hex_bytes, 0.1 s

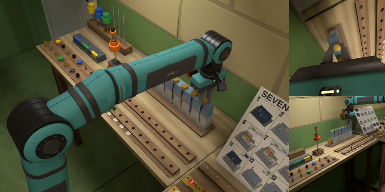R 204 748 749, 0 100 0, -87 0 -49, 24. Camera 885, -1 70 72, 100 1 0

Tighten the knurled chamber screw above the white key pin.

80080080080080081ADB6
